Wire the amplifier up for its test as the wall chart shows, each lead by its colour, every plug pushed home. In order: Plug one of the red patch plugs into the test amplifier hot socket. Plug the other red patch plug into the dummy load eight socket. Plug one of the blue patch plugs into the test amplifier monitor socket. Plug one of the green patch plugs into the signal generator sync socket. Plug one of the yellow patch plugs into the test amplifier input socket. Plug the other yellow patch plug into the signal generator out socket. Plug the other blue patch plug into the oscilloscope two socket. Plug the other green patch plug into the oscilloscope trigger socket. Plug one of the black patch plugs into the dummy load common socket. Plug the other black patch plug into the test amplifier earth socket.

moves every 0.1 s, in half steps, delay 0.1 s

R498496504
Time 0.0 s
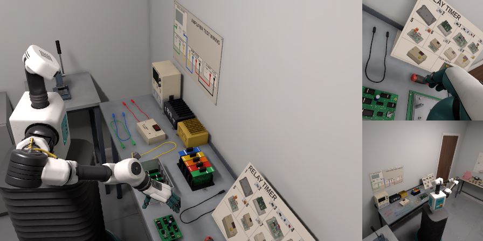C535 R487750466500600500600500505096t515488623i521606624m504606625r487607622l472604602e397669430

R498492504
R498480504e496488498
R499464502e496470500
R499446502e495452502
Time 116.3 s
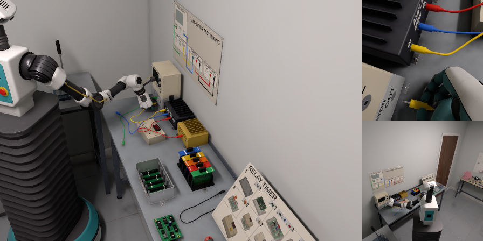C535 R465796706527571565530557424001t517535607i519557608m507544566r490542558l479541553e391745634

R502494502500508504500
R508494505497514508500
R511492509495516510500
R511494509495514510500
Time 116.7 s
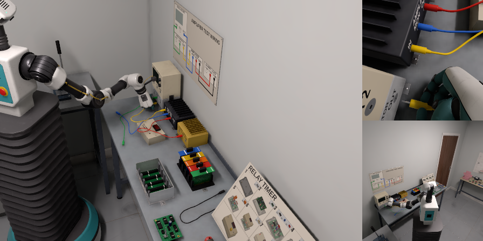C535 R467796707529573562524557422001t517535607i519557608m507544566r490542558l479541553e391743637

R512494507498510506500
R510494503
R508492499
R506490496
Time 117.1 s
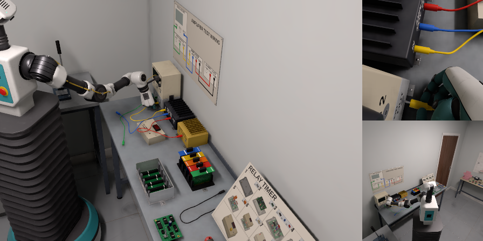C535 R469796708529575559518557420001t517535607i519557608m507544566r490542558l479541553e394737643

hold
R500492498
Rt502505498
Ri501495497m500500499r500500499l500500499
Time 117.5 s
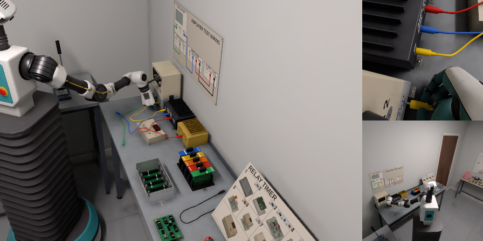C535 R470795708529575559518557420001t516535606i519557608m507544566r490542558l479541553e394737643

Rt502506497i501494496m500500498l500501499
R500496500t502510495i502490494m500500499
R502494500t503515491i503486491
R502494500t503517490i503484490m500500499r500501499
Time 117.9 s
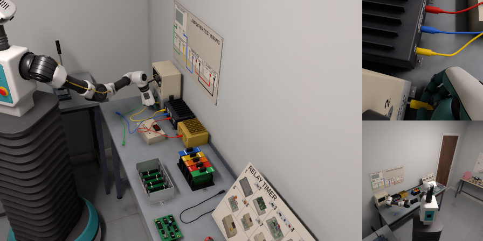C535 R470795708529575559518557420001t517535606i519557608m507544564r490542558l478542552e394737643

R504494500l500500499
R506496500t503517490
R508496501
R508496503r499500499
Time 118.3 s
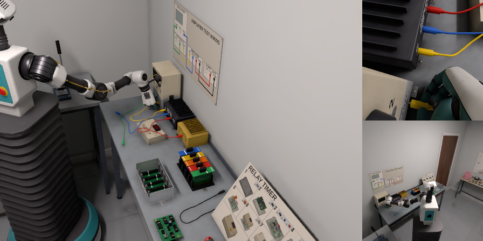C535 R471795708529575559518557420000t516535606i519557608m507544563r490543557l478542551e395736644

R508494503
R510494503
R512494505
R512494505
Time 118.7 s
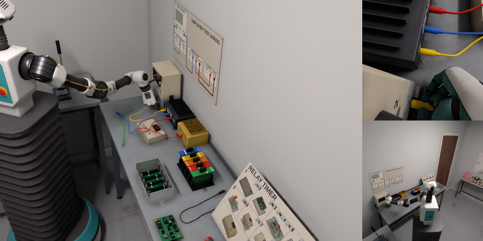C535 R472795709529575559517557420000t515536606i518557608m507544563r489543556l478542551e395734646

hold
R506494502
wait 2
R502494500m500501499
R502494498t504512494i503489493m500500502r500500502l500499501
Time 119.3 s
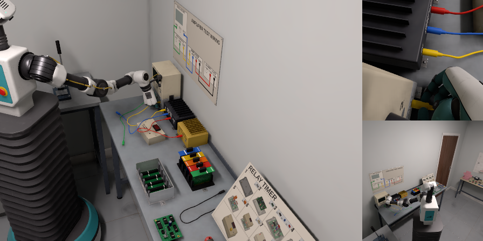C535 R473795709529575559517557420000t515536606i518557608m507544563r489543556l478542551e396732647

R498494498t503503498i501498497m500499507r500499504l501498505
R498492496t502495500i498504499m499500508r501497507
R498488494t502494501i493507500m499500506r501498508l501499506
R495482488t501492501i496507500m500500505
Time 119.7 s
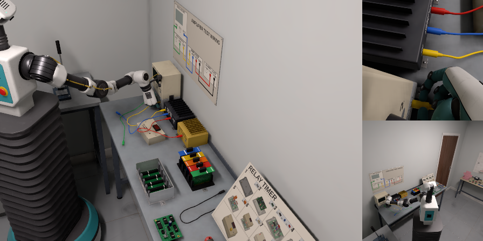C535 R473795709530575559518557420000t516536606i523558608m507544568r490542559l478540554e396733646

R489466479i498506500r500500502l501499502
R484454471500496500500i499503500m500500502r500500501l500500502
R480450467502486498500m500500501l500500501
R478454468502474498500
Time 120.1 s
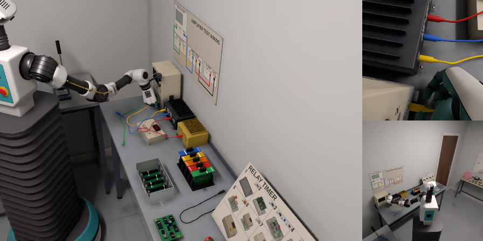C535 R472790706529575560518557420012t518528606i517566607m506544574r490540565l479539559e396738640

R482466477504462498500
R489474483504454496500
R493482485504448494500
R491486485504446494500
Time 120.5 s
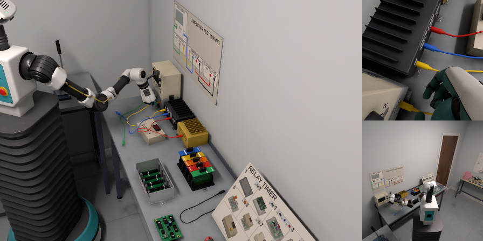C535 R468783701516573566536558427012t518528606i517566608m506544574r490540566l479539559e398744628

R485486483504444494500
R481486485505442492500
R475486484505442490500
R471486484503442488500
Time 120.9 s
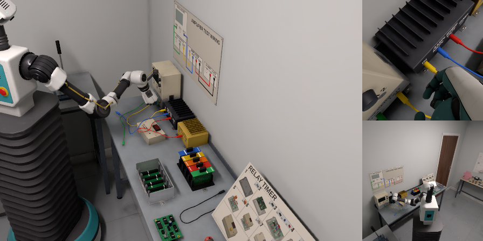C535 R465781699494571570562558447012t518528606i517566608m506544574r490540566l479539559e402745615

R467488484503444486500
R463490485505446484500
R457494487505446484500
R453496487503446482500
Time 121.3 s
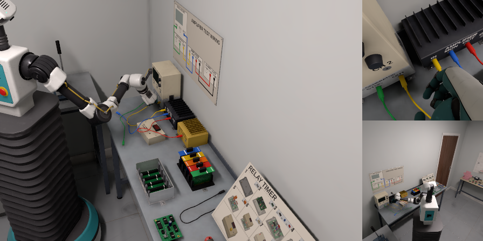C535 R459779696475571566582552475012t518528606i517566608m506544574r490540566l479539559e405745602

R447500484503446480500
R441506484504446478500
R435512482506446476500
R431516481506448476500
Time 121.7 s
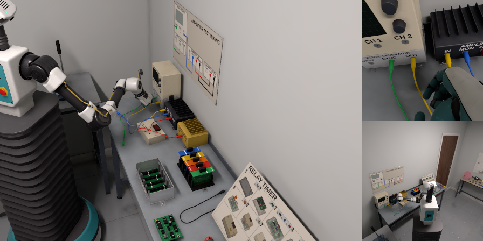C535 R449780692462574556591541508012t518528606i517566608m506544574r490540566l479539559e406744591

R429520479506450476500
R427522479506452474500
R423524477508454472500
R420526472508454472500
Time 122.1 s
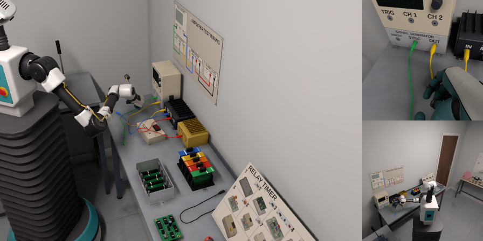C535 R436784688458579544588525540012t518528606i517566608m506544574r490540566l479539559e403745581

R416530468508454472500
R420532466508458472500
R436528472505468478500
R455520481503478484500
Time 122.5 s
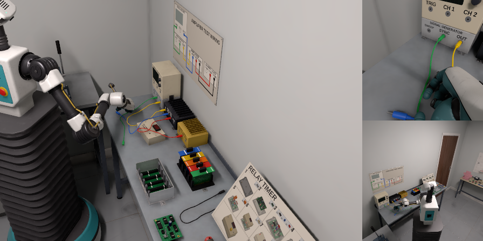C535 R420790682461584536575506566012t518528606i517566608m506544574r490540566l479539559e395747571

R476510492503488492500
R490504497
hold
hold
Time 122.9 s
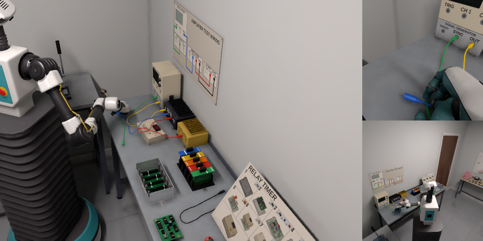C535 R415793679464587534568500573012t518528606i517566608m506544574r490540566l479539559e390748567

hold
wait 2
R498498506
hold
hold
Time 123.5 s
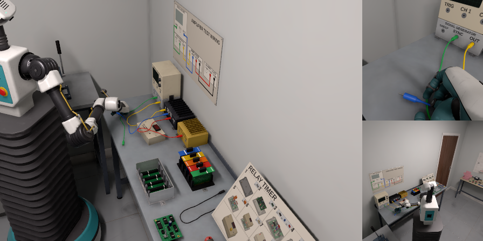C535 R415793679463586534568500573012t518528606i517566608m506544574r490540566l479539559e390748567

hold
R499508512500502500500t499502500
R500518524500506500500t500503499i501497499m500500499
R501530538500510500500t500503500i500497500m499500500
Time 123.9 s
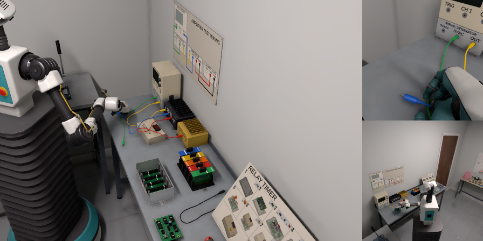C535 R415794680463586535569500572012t517528606i517566608m506544574r490540566l479539559e390749569

R499534544498510498500t500502499i500498499
R498536534t500499500i500500501m500500501
R495530520t500501499i500498499m501500500r500500499
R496522506500502500500t500499501i500500501r499500500
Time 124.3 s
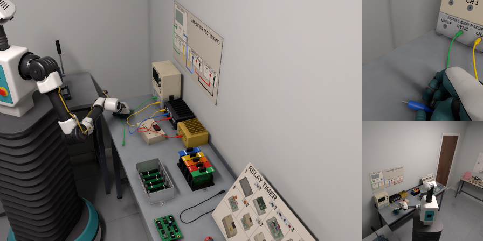C535 R415801687466587536572500569009t517530606i518564608m506544574r490540566l479539559e381757579

R496514502t500502500i500497499m500500499r500500499l500500499
Rt501504499i501496499m500500497r500500497l500500497
Rt500506498i501494498l501500497
R496502498t500506498i501495498m500500497r500500497
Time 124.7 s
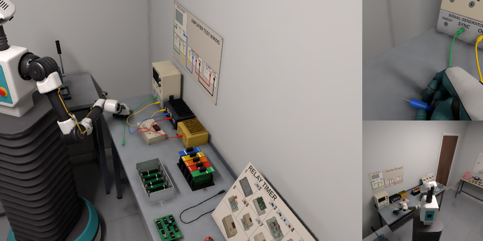C535 R415803688466587537573500568004t518533605i518561606m507544572r490540564l478539558e379758580

R492494495i501496499m500500497r500500497l501501498
R485482491t500504500m500500497l501501498
R477466488t500503500i500497500m500500497r500500497l500500498
R483450491500504502500t500501500i500498500m500500497r500500497l500500498
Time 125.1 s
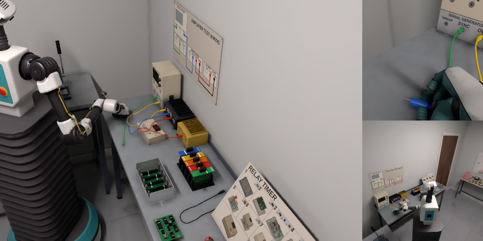C535 R413802686466587536573500568000t518536605i519559606m507544568r490540561l479540555e378757579

R496438498498512506500i500499500m500500497r500501498
R519436511493522514500i500498500m500501498l500501499
R543440523491532517500t500502500r499502500
R560444530491542521500
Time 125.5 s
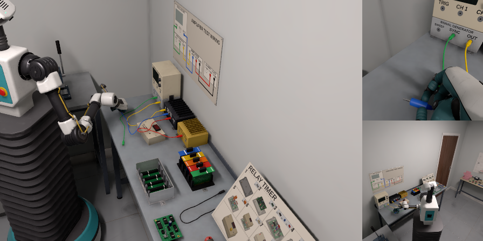C535 R413792686465586537578504563001t518535605i519559607m507544565r491541558l479540553e381756577

R568444531490548523500i500497499m500500501
R564446528490550523500t500503499
R560448524491548521500
R557454520491550517500
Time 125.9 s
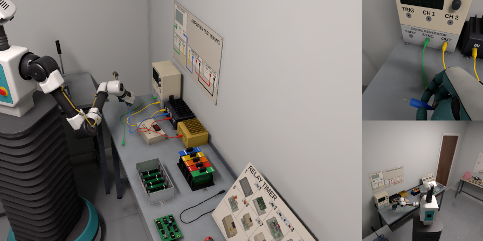C535 R426781692464583544592522533001t518535606i518558608m507544566r490542559l478541553e390754588

R555458518493552516500
R551466516495552514500
R547474515495550512500
R545482515497550510500
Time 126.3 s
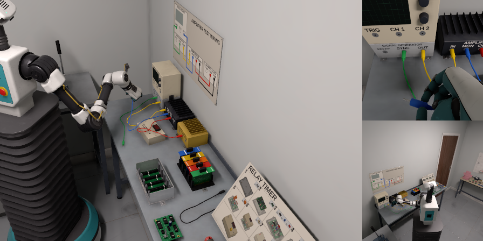C535 R438774696472581551594533500001t517535606i518558608m507544566r490542559l478541553e395753599

R543488515497552508500
R541496517498554506500
R539500517498556502500
R533504514498554500500
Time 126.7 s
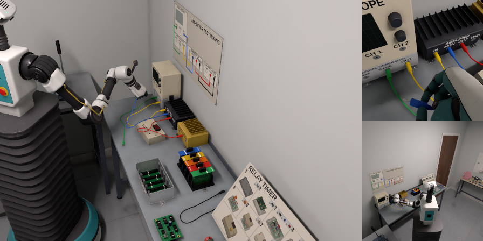C535 R447772699486581557586538467001t517535606i518558608m507544566r490542559l478541553e394752611

R529502512498552500500
R527502512498552498500
R525502512498554496500
R521502511496552496500
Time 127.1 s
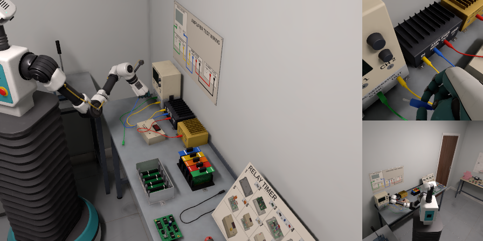C535 R453773701504581558572538442001t517535606i518558608m507544566r490542559l478541553e390750624

R517500509494550494500
R517500509494548494500
R518502507494546494500
R523506510496536494500
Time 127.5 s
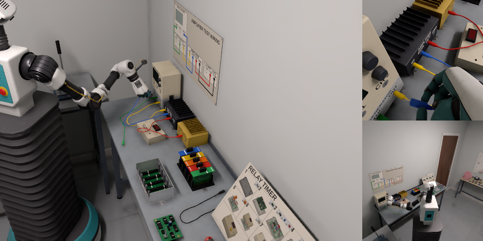C535 R459774703528583549547533418001t517535606i518558608m507544566r490542559l478541553e387746636

R527510510498522496500
R527512510
R522508507
R510504503500500500500
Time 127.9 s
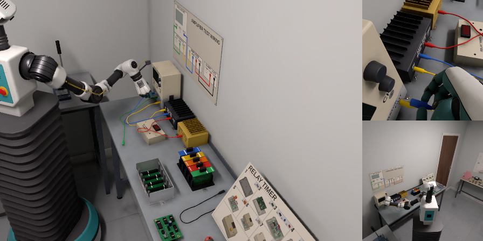C535 R464777705536583543536531412001t517535606i518558608m507544566r490542559l478541553e388740644

hold
hold
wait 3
R496494498
hold
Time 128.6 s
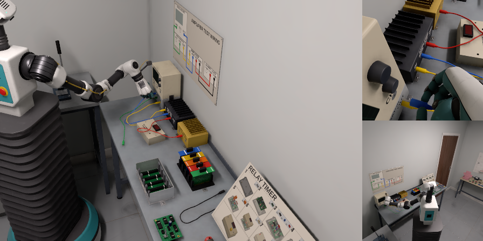C535 R466778706536583543536531412001t517535606i518558608m507544566r490542559l478541553e389739645

hold
R498496498
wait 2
R502494500500504500500
R506492502500506502500
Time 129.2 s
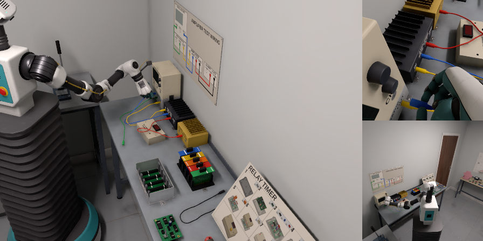C535 R466778705536583543536531412001t517535606i518558608m507544566r490542559l478541553e389739645

R512488507498506504500
R512490507498506504500
R512490505
R508494503
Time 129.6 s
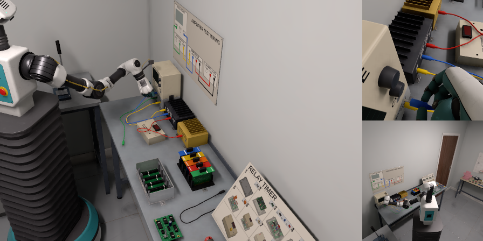C535 R468777707536584541532531410001t517535606i518558608m507544566r490542559l478541553e391735649

R508494501
R504494502
R502494500
hold
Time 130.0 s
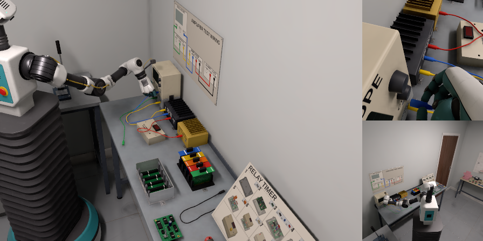C535 R470776707536584541531530410001t517535606i518558608m507544566r490542559l478541553e392732650

Ri501496498
Rt502503499m500500499r500500499
Rt502504499i501495498m500500498l500501499
R500498500t502509496i502491495m500500499
